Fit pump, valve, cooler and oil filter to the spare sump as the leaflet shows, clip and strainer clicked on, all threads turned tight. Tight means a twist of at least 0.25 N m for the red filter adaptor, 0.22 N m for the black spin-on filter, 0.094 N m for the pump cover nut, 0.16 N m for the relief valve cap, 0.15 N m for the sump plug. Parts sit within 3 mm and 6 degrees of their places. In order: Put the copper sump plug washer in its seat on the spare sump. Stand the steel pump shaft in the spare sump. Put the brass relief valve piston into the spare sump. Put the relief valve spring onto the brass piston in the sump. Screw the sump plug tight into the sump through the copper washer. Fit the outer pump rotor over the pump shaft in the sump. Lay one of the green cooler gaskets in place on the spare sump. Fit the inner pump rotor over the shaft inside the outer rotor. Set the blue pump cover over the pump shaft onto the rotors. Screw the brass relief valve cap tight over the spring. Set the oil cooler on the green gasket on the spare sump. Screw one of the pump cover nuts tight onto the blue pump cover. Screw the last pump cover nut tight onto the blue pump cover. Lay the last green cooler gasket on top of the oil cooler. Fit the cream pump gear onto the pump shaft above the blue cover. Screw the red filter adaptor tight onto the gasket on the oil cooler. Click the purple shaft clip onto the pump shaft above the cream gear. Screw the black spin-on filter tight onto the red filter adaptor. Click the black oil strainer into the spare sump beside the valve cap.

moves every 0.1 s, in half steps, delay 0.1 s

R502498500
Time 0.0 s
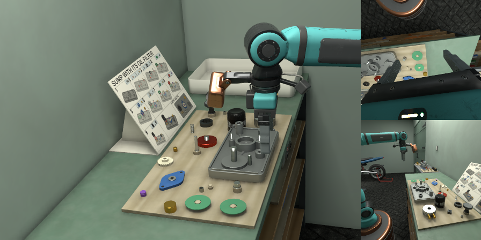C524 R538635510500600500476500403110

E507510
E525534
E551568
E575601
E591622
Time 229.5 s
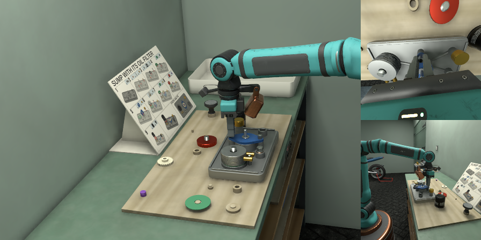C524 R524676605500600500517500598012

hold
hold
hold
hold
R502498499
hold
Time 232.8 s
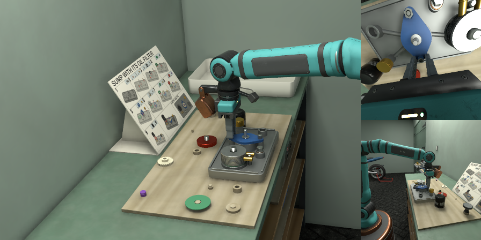C524 R524677605500600500466500406023

R502498498500350500500
R502498498500348500500
R501498498500348500500
R501498498500348500500
R500498497500348500500
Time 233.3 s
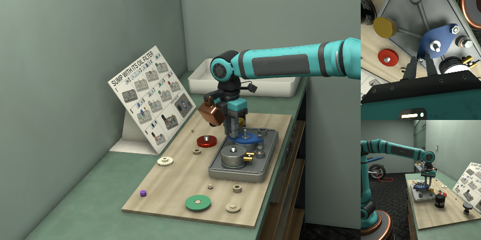C524 R524677605500600501569500428023

R501498497500356500500
R501496497500394500500
R502496498500436500500
hold
hold
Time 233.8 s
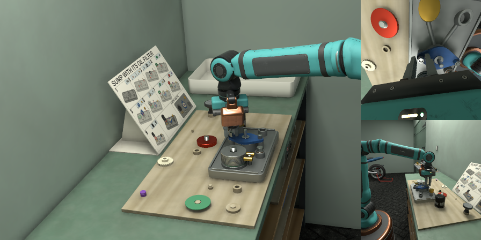C524 R524677605500600500600500503023

R502498498
hold
R502498498500508500477
R502498498500546500500
R502498498500590500500
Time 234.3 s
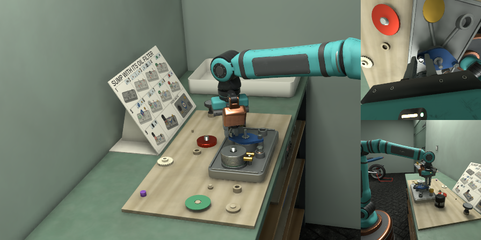C524 R524677605500600500600500507013

R502498498500626500500
R502498498500642500500
R501498498500648500500
R501498497500650500500
R500498497500652500500
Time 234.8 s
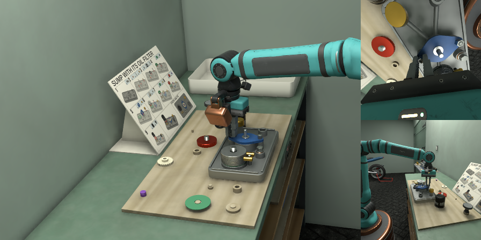C524 R524677605500600500578500438012

R501498498500652500500
R501498498501652503500
R501498498501652502500
R500498498502652502500
R500498500500652502500
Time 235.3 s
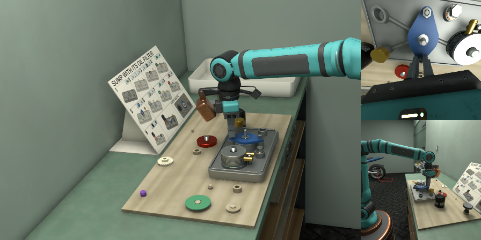C524 R525677605500600500499500400012

R500498500501652502500
R500498500500652500500
R500498500500652500500
R500498500500652500500
R500498500502652501500
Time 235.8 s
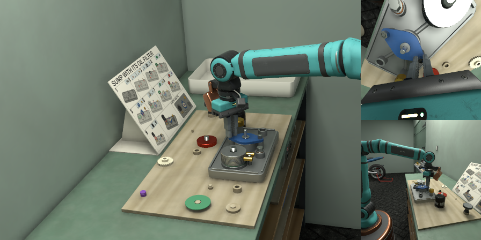C524 R524677604500600499410500456012

R500498500502650501500
R502498500502650500500
R502498500500646500500
R502498499500622500500
R502498499500594500500
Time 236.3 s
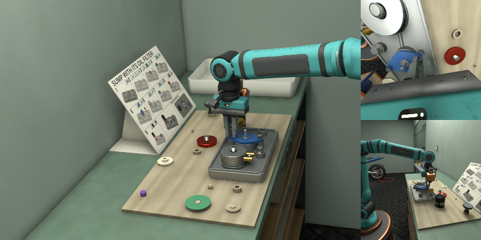C524 R524677604500600500414500552012

R503498500502568499500
R503498500500556500500
R503498500500552500500
R503498499500556500500
R503498499500580500500
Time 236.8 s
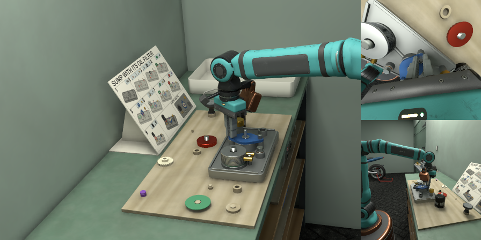C524 R524677604500600500452500588012

R503498499500608500500
R503498499500632500500
R502498498500638500500
R502498498500606500500
hold
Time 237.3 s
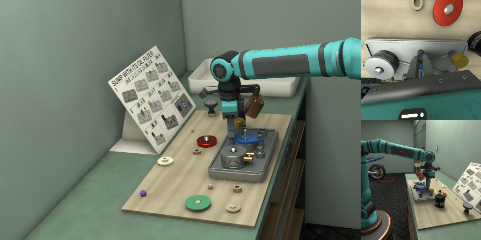C524 R524677605500600500518500598012

hold
hold
hold
hold
R502496499500456500511
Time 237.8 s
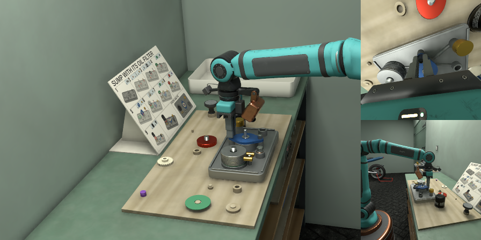C524 R524677605500600500544500590012

R502496499500412500500
R502496499500372500500
R501498498500356500500
R502498498500350500500
R502498498500350500500
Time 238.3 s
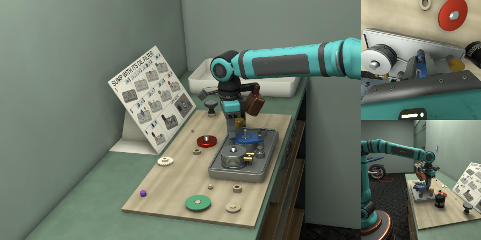C524 R524677605500600500483500598023

R502498499502350501500
R501496498502348501500
R503496497502348501500
R502496496502348499500
R501498497502348499500
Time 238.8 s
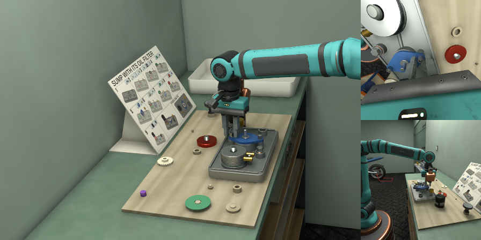C524 R524677605500600500408500538023

R501498498500348500500
R502498498500348500500
R502498498500350500500
R501496498500350500500
R501496498500350500500
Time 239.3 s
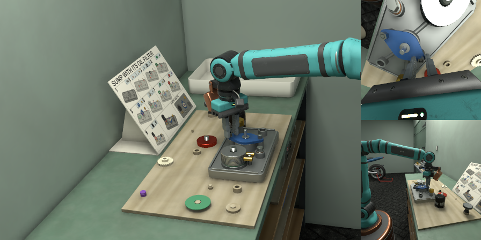C524 R524677605500600500418500442023

R501496498500348500500
R502498499500348500500
R501498497500348500500
R501498498500348500500
R502498498500348500500
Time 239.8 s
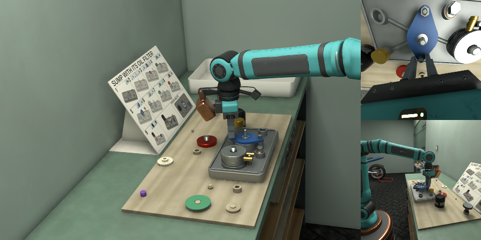C524 R524677605500600501505501400023

R502496498500348500500
R503496499500348500500
R501498498498350499500
R501498499499350499500
R500498497500356500500
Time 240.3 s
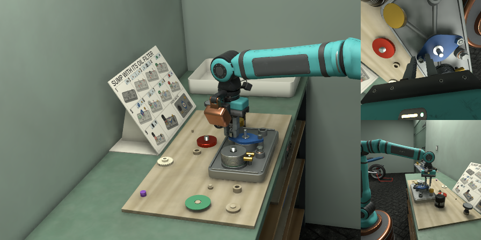C524 R524677605500600500587500451023

R501498497500392500500
hold
hold
hold
hold
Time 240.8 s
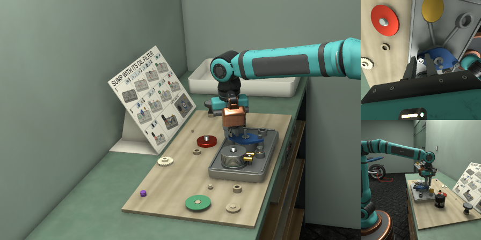C524 R524677605500600500600500506023

R502496498
R502496498500508500477
R502496498500544500500
R502498498500588500500
R502498498500624500500
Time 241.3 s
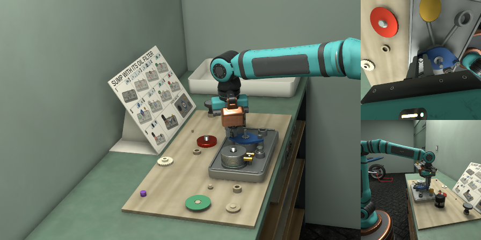C524 R524677605500600500600500496012

R502498498500642500500
R501498498500648500500
R501498497500650500500
R500498497500650500500
R501498498502652501500
